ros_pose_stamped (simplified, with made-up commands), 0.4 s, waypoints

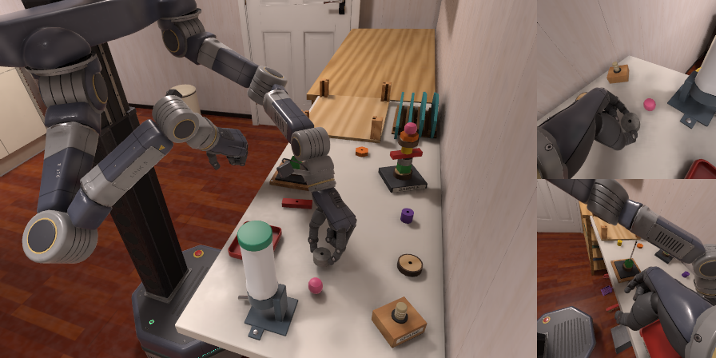R 333 -79 152, -29 24 -93, 64 77 0, 25, tips 15 19 124, 15 74 126, 6 44 74, -10 40 66, -21 39 59. L 605 -202 37, -16 -34 -93, -91 42 0, 18, tips 15 -23 124, 16 -69 125, 6 -44 69, -10 -40 61, -21 -40 55. Base. Camera 719 -700 609, -33 74 -59, 93 36 -8
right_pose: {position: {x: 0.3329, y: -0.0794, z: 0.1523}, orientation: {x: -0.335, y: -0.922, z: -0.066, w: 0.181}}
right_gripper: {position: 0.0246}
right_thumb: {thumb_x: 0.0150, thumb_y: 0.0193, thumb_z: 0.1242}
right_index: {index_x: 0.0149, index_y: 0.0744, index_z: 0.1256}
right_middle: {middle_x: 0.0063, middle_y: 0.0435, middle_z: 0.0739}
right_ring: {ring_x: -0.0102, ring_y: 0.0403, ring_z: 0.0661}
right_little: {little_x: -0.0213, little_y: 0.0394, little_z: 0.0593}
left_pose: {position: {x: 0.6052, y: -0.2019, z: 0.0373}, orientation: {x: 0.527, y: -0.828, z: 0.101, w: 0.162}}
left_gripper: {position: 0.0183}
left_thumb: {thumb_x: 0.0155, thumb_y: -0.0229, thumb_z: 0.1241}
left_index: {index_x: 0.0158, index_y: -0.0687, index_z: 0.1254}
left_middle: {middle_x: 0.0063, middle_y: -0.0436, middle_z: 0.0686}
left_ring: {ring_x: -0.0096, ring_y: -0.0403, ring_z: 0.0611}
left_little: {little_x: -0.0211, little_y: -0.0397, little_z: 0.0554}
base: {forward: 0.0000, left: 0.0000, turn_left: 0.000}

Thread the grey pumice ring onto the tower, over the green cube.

right_pose: {position: {x: 0.3331, y: -0.0796, z: 0.1522}, orientation: {x: -0.335, y: -0.922, z: -0.066, w: 0.180}}
right_gripper: {position: 0.0249}
right_thumb: {thumb_x: 0.0150, thumb_y: 0.0189, thumb_z: 0.1250}
right_index: {index_x: 0.0148, index_y: 0.0742, index_z: 0.1256}
right_middle: {middle_x: 0.0063, middle_y: 0.0436, middle_z: 0.0740}
right_ring: {ring_x: -0.0102, ring_y: 0.0403, ring_z: 0.0659}
right_little: {little_x: -0.0210, little_y: 0.0395, little_z: 0.0593}
left_pose: {position: {x: 0.6046, y: -0.2005, z: 0.0395}, orientation: {x: 0.526, y: -0.829, z: 0.101, w: 0.162}}
left_gripper: {position: 0.0033}
left_thumb: {thumb_x: 0.0164, thumb_y: -0.0383, thumb_z: 0.1204}
left_index: {index_x: 0.0174, index_y: -0.0539, index_z: 0.1216}
left_middle: {middle_x: 0.0063, middle_y: -0.0436, middle_z: 0.0647}
left_ring: {ring_x: -0.0096, ring_y: -0.0413, ring_z: 0.0573}
left_little: {little_x: -0.0212, little_y: -0.0409, little_z: 0.0523}
